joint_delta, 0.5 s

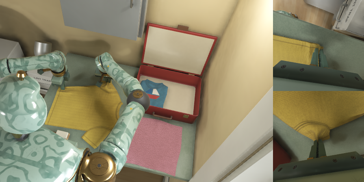R joints 98 14 -99 66 -124 83 -156, 650 -83 30, 25 2 -97, -12 99 -2, 3. L joints 87 28 -84 88 111 -107 10, 546 132 15, 1 0 -100, 99 12 1, 5. Torso joints 252. Base. Camera -136 -354 1114, 57 8 -81, 25 -96 8

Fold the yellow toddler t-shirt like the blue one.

R533554502630464513575497 L506514497546475505531502 B500500500
